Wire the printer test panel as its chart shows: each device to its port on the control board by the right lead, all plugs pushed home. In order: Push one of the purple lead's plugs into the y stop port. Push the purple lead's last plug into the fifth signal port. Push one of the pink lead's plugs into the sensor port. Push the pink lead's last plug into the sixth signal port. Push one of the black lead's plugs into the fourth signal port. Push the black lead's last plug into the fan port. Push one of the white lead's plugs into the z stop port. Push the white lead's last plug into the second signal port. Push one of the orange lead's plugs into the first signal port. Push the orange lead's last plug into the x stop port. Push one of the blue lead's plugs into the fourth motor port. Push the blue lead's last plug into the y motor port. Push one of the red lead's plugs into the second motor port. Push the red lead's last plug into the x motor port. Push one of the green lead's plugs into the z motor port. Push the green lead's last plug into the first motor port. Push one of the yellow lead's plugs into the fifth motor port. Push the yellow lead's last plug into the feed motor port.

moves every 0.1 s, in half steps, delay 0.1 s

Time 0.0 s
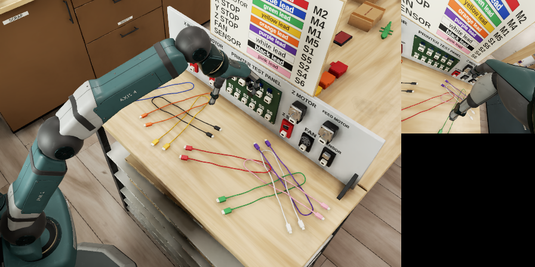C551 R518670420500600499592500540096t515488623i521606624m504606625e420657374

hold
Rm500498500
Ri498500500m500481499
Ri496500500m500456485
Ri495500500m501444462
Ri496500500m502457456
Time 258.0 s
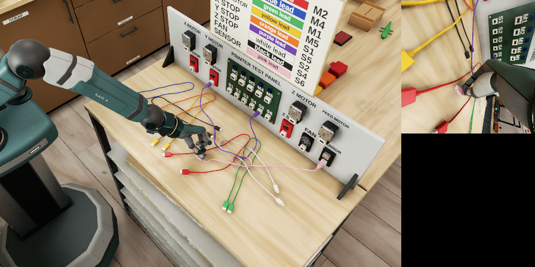C551 R498747425537581455574503567000t511541625i517551625m506543574e393644424

R498484498490492490500t504505498i500495498
R493486495494494489500t504493500i499508501m500500501
R490490492498498490500t504485500i498517501m500500502
R488494490501502494500t503486500
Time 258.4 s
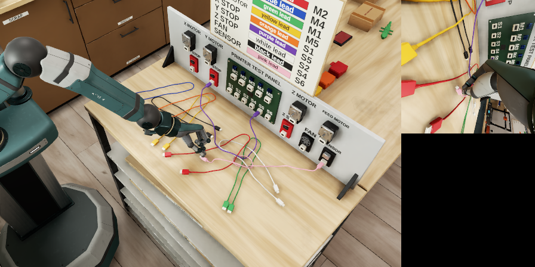C551 R498744425545575452571503571000t512542624i517551625m506543572e391642424

R492496492i499510500
hold
hold
hold
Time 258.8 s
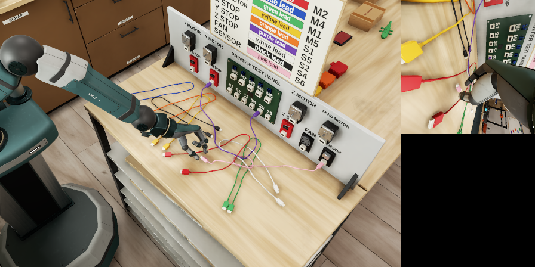C551 R497743424547574452571500570011t515528624i515565626m507543574e390641424

hold
hold
hold
hold
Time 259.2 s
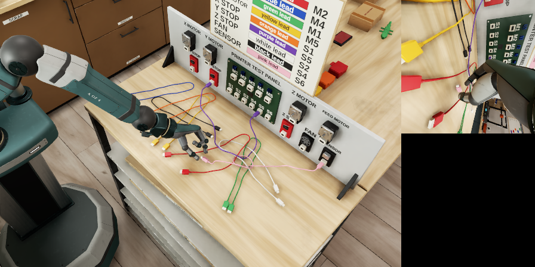C551 R497743424547574452571500570012t515528624i515566626m507543574e390641424

R498500500
hold
hold
hold
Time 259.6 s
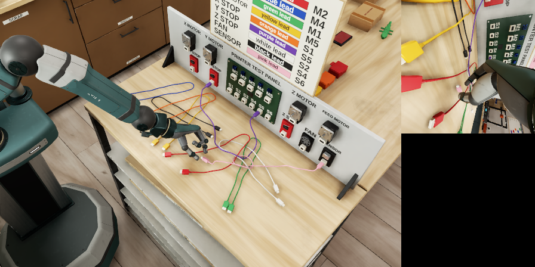C551 R496743424547574452571500570012t515528624i515566626m507543574e390641424

hold
hold
hold
R507500492508506498500t500504500i500494500
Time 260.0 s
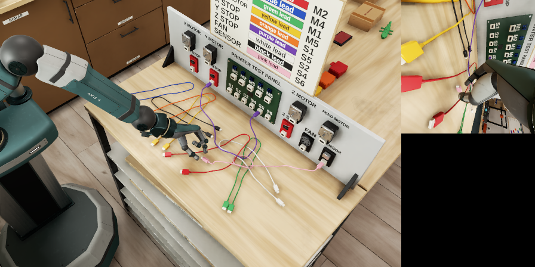C551 R496743424547574452571500570012t515528624i515566626m507543574e390641424

R512500487514512497500
R513500485516514497500t500504501i500494500
R511498485514512497500t500504501i501494500
R506498490508508498500t500504500
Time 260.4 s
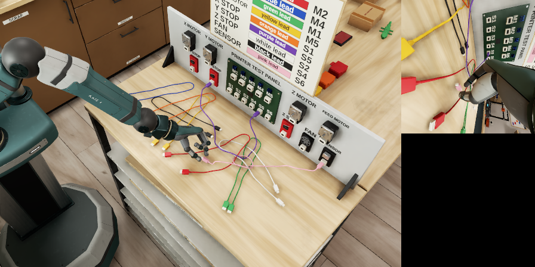C551 R498743422545577454575495566006t515531624i515561626m507543574e391642423

R503500495t500506500
Rt501509497i501491497
Rt500503500i500499500
hold
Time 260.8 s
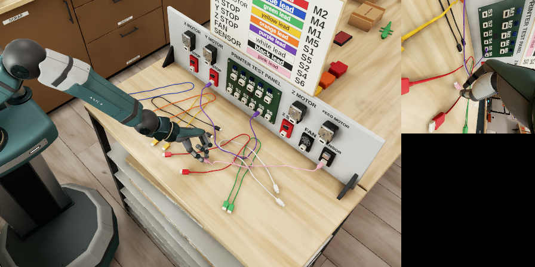C551 R499743421543578456578491562000t515536625i516556626m507543574e391642422

hold
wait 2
R500506500
R498512500
R500514500
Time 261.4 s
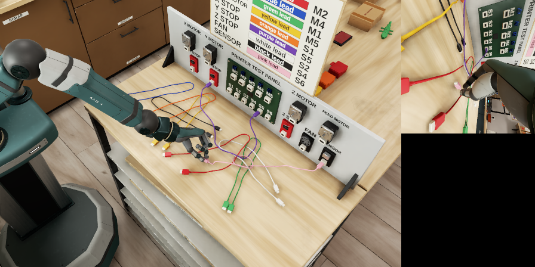C551 R499743421544578456578491562000t515538625i516555626m507543574e391642422

R500510500
R500506500
hold
R502506502
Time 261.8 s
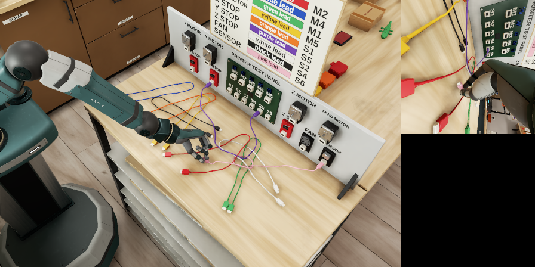C551 R499745421544578456578491562000t515538625i516556626m507543574e392643422

R503506503i500500499
R505506505
R505506505500500500500
R504504507
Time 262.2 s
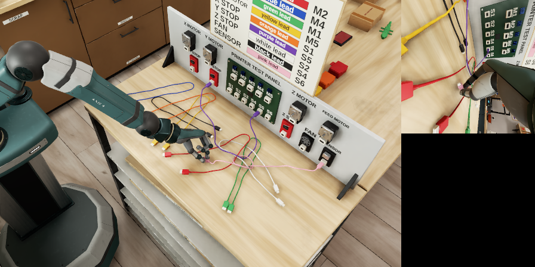C551 R500746421544578456578491562000t515538625i516556625m507543574e393644422

R504504507500498500500
R506504507
R505504505
R505504505
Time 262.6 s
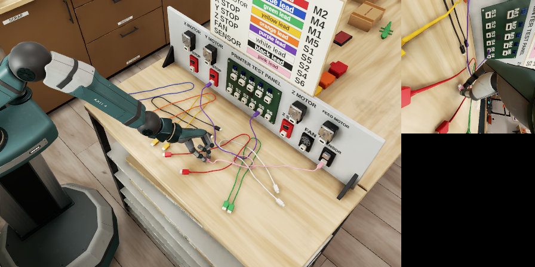C551 R501747423544578456577491563000t515538625i516556625m507543574e393645423

R506504507
hold
R503504503t503501499
R502504502
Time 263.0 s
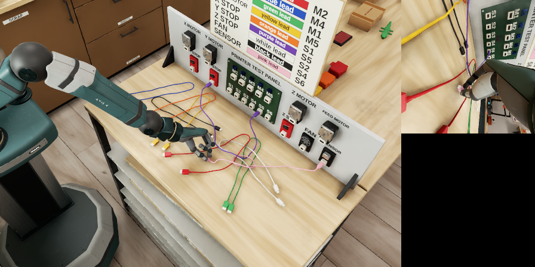C551 R502747424545578457577491563000t513538625i516556625m507543574e394645423

hold
hold
Rt504500501
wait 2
R500504500505504493500
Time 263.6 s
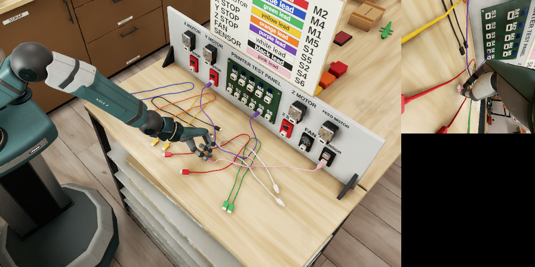C551 R502747424545578457577491563000t514539624i516556625m507543574e394646423

R500502498511508485500t504499501
R498502498515510482500
R498504498515508482500
R500504500508504488500t504499500
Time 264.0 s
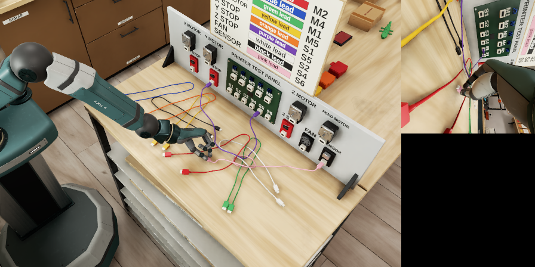C551 R502746424550577460579479558000t514538625i516556625m507543574e394645423

R500504500503502495500
hold
Rt503505500i501497500
Rt501504500
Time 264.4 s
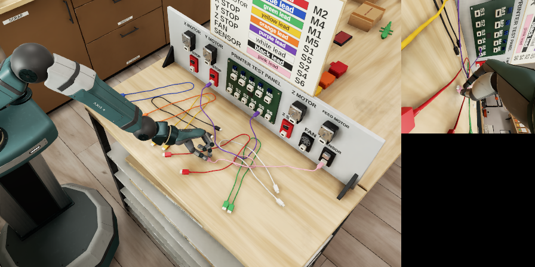C551 R502746424552576462579474556000t515538624i516556625m507543574e394646423

R500504500t501505500i500497500
Ri500496500
Rt502504499i500497499
Rt502507498i501493498m500500497
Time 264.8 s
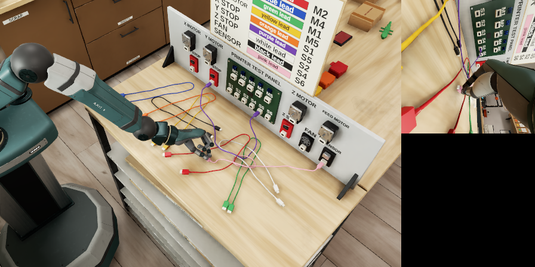C551 R502746424552576462579474556000t514542625i516554626m507543574e394646423

Rt502508497i501493497
Rt502508498m500500497
Rm500500497
Rm500500497
Rm500500497
Rm500500497
Rm500500497
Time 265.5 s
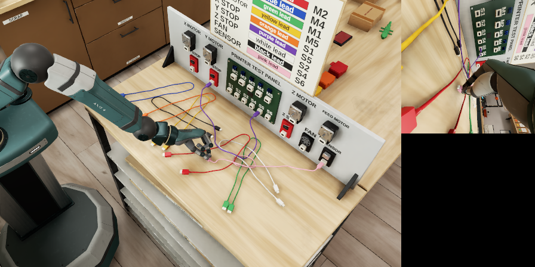C551 R502746424552576462579474556000t513543624i516553625m507543568e394646423

hold
Rm500501498
hold
R500506500
R500508500498498502500
R502510500495498507500
R502512500494496510500
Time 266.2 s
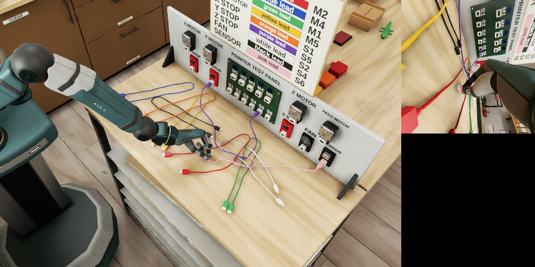C551 R502747424552576461579474556000t513544624i516554625m507545565e394646423

R502514500494496510500
R502514500494496510500
R502514500496498509500
hold
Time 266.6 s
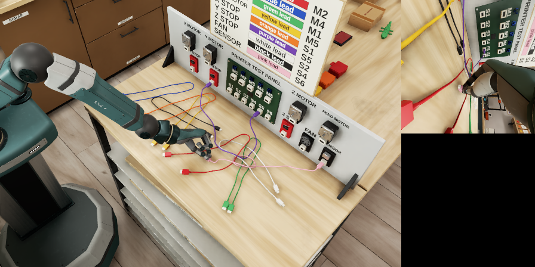C551 R502747424549577459578481559000t512544624i516554626m507545565e394646423

hold
R500514498
R499514496t503502499i501495499m500500502
R497514495t503496500i500499499m500498504
R497514495t503492501i500502500m500499508
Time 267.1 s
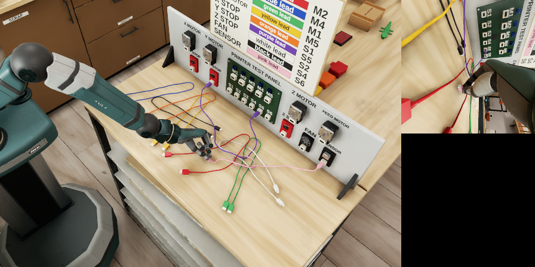C551 R502747424548578459578484560000t512545624i516555626m507545565e394646423

R497514495t503491501i500502500
Rt504490502i500502500
R497512495t504490502m500500502
Rt503494501
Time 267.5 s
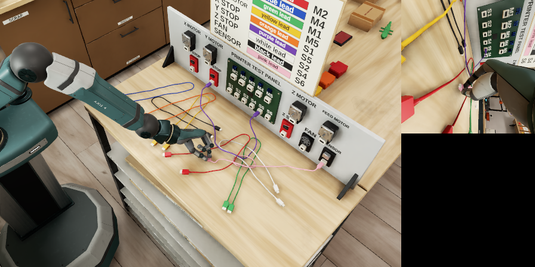C551 R501747423548578459579484560000t513538624i516558626m507543573e394646423

Rt500499500
Rt499502499
Ri500499499
Rt499502500
Ri501498499
Rt500501500i500498500
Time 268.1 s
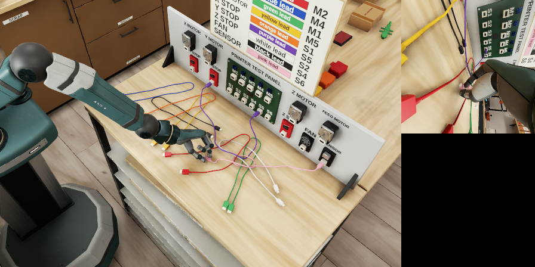C551 R501747423548578459579484560001t515536624i516559625m507543574e394646423

R499510496500500500500i500497500
R499510496505502495500
R499512496508506490500
R497512497510506488500t500504499i500496499
R498512498510506488500t501506498i501494498m500500499
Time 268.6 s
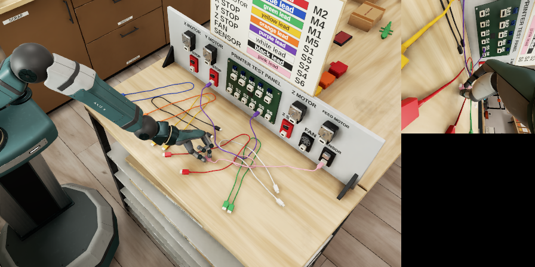C551 R501747423550577460579478558000t515536624i516558625m507543574e394646423

R502512500502502498500t501504499i501496499
R502512502494496510500t501500500i500499500m499500500
R505512503488494519500t501497500i500501500m500500501
R505512503486492521500t501497501i500501500m500500501
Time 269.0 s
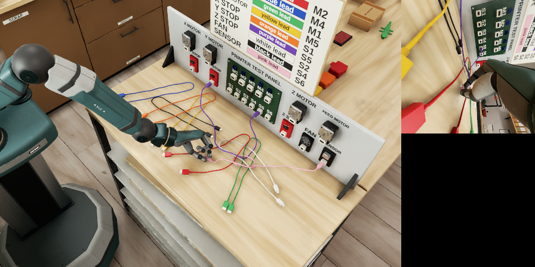C551 R501747423552576461579475557000t515538624i516558625m506543573e395646423

R505512503486490521500
R502512502486490521500t500498501
R500512500488490519500t501499500
R500510500491492514500
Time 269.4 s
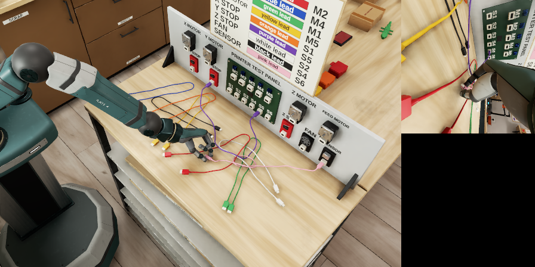C551 R502748424544578456577492564002t514535624i515561626m507543574e394646423

R500508500493494508500i500498500
Rt502499500
Ri501498499
hold
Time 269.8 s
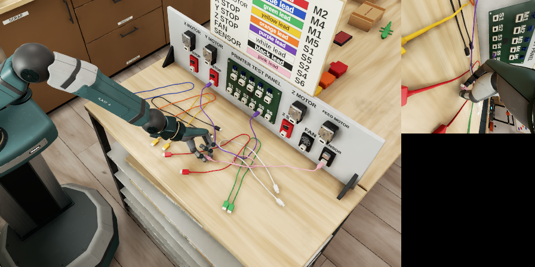C551 R502748424542578454574499567003t515534624i515560626m507543574e395646424

Ri500498499
Rt501501500
R498508498502502502500t501507498i501492498m500500499
R500508498507506496500t502514495i503486495m500500497
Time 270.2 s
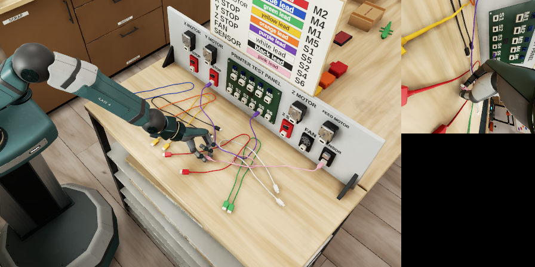C551 R502748424542578454574499567003t515534624i516560625m507543574e395646424

R500506500510508492500t502518494i503482493
R500504500514510487500t502514495i503485494m500500497
R500502500515512484500m500500497
R502500502517512484500t504512496m500500497
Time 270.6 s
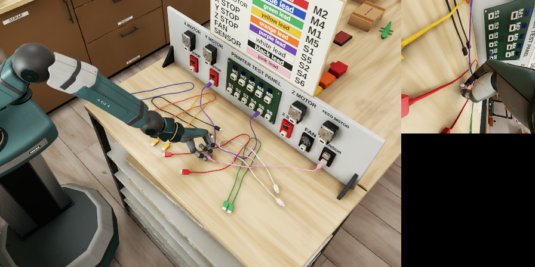C551 R502748424544579457577491563000t513538623i516557625m507543571e395646423

R504500501515510486500i502486495m500500497
R505500503514508489500t504511496i501487495m500500497
R505500503512506489500t504511497m500500497
R503500503510506492500t504509497i501489496m500500497
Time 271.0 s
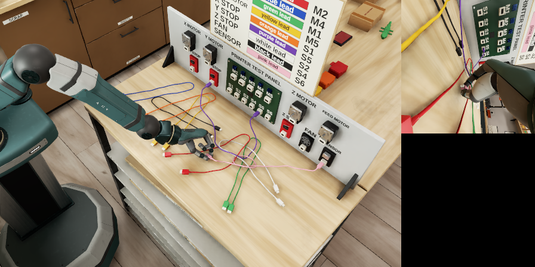C551 R503748425548579462580478556000t513538623i517557625m507544568e395647423

R503500503509504494500t504508498i501490497m500500497
R502502502507504496500t504507498i501492497
Rt504506498i501493497m500501498
Rt504504499i501495498
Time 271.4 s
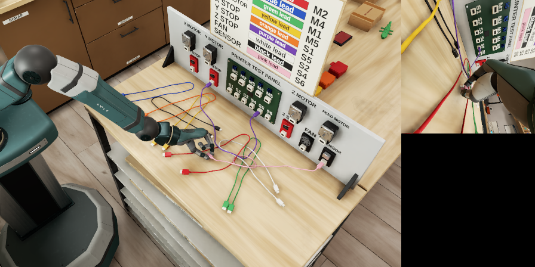C551 R503748425551579466581469551000t513537623i516557625m507544564e395648423

Rt504503500i500496499
Rt504506499i501492498
Rt505509497i502489496
Rt503506498i501492497
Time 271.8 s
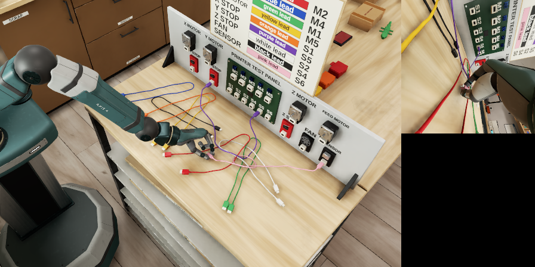C551 R503748425551579466581469550000t514537623i516558625m507545563e395648423

R500502502500500498500t501502499i500498499
R500502502502500498500t500499500i500502500
R502502502t500499500
R502502502i500501500
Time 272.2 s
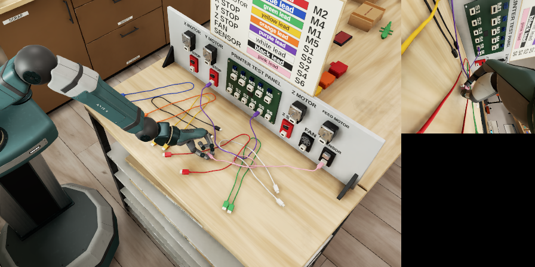C551 R503748426552579466580468551000t513537623i516558625m507545563e396648423

hold
hold
hold
Rt502500500
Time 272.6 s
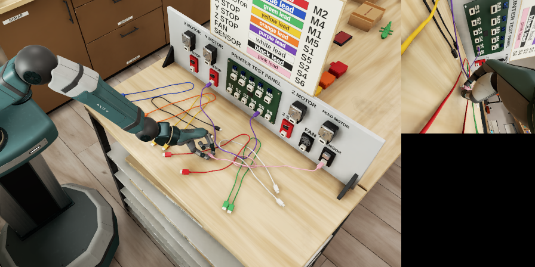C551 R504748426552579467580468550001t512536623i516560625m507545563e396648423

R500502500500500498500t502498501i499501500
R500502502498498498500
Rt502497501
R500502502496498501500
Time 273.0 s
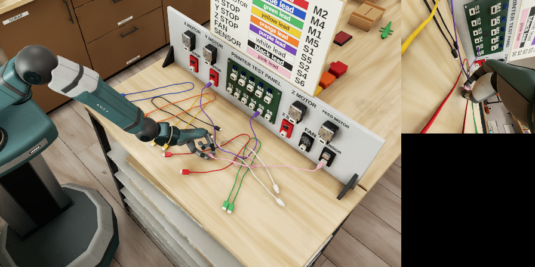C551 R504748426553578466580468551002t513536623i515561625m507545563e396648423

R500504502496498499500t503497500
R500502502496498499500
hold
Rt503498501
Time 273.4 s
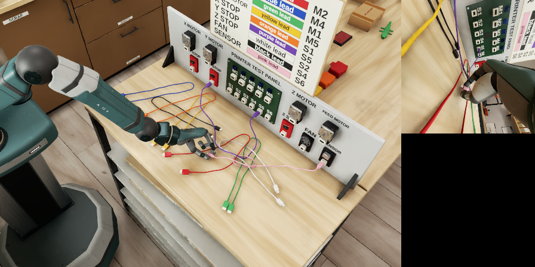C551 R504748426554577465579469553004t513535623i515561625m507545563e396648424

R500502500t503498501
hold
Rt504499501
hold
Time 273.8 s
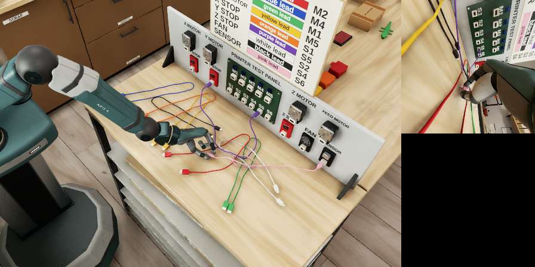C551 R504747426554577465579469553004t513534623i515561625m507545563e396648424

hold
hold
R498504498497498503500
R498504498495498503500
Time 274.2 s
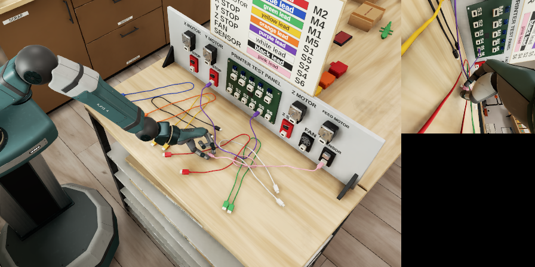C551 R504747426554577465579469553004t513534624i515561625m507545563e396648424

R495504497494498501500
R495502497496498501500i500499500
hold
hold
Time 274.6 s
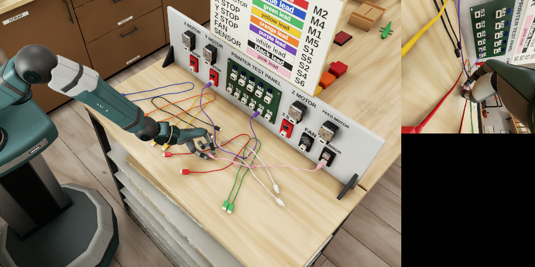C551 R503748426554576463578472556003t514536623i515562625m507545563e395648424

Rt502496500
Ri500499499
hold
R500502498
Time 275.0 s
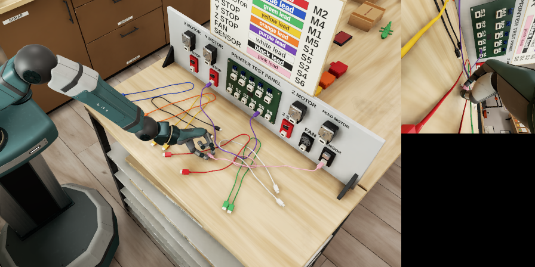C551 R503748426553576463578472556003t514535623i515562625m507545563e395647424

Rt502495502m499499511
Rt502502500i501494498m500499507
R500502498498500500500i501495499
R500502498498498502500t501499501i500499500m500500502
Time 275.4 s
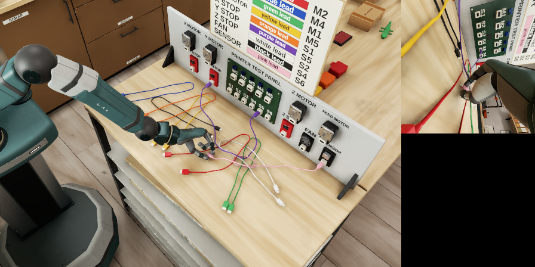C551 R503747426553576463578472556002t515535623i516561624m506543570e395647424

Rt500495501i499503501
R500500500i499504501
R500500500500500500500t500493502i499504501m500500502
Rt501493502m500500502
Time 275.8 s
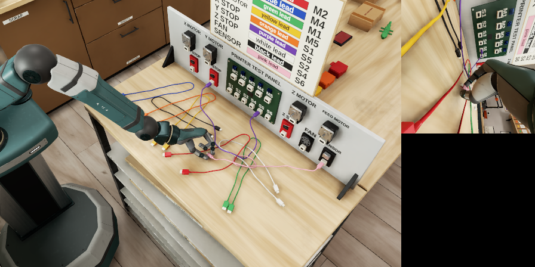C551 R503748426553576462578474557002t515535623i515561625m506543571e395647424

Ri500501500m500500502
Rt501494501
Rt502494501
hold
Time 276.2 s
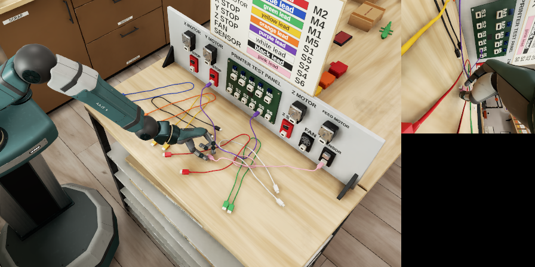C551 R503747426553576462578474557007t514532624i515564625m506543574e395647424

hold
Rt503494501
R500504498
hold
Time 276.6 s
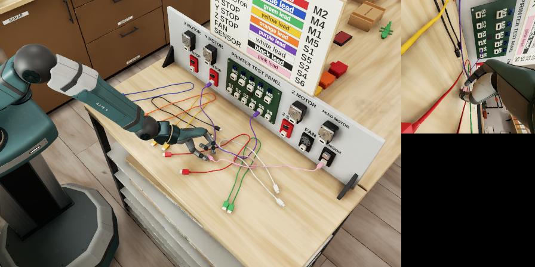C551 R503747426553576462578474557008t514531624i515564625m506543574e395647424

hold
Rt503494502
hold
hold
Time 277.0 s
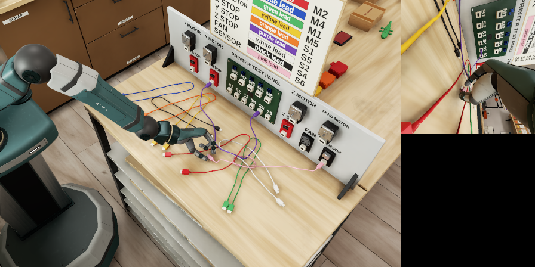C551 R503747426553576462578474557008t514530624i515564625m506543574e395647424

Rt504494501
hold
hold
hold
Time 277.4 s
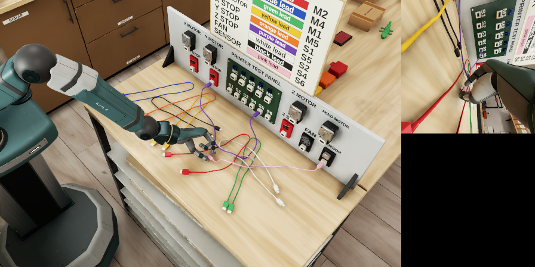C551 R503747426553576462578474557008t515531624i515564625m506543574e395647424

Rt504493502
R500504498504502501500
R499502496516508497500
R501502494527514494500
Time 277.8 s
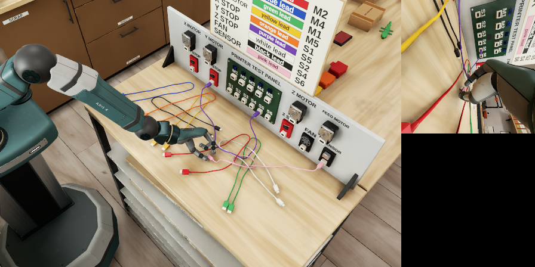C551 R503747426553576462578473556008t515530624i515564625m506543574e395647424

R500502492535518490500
R498502492536518488500t502500500i500499500
R496504493532516487500t502512497i502489497m500500499
R497504495527512490500t504525491i504477491m500500497
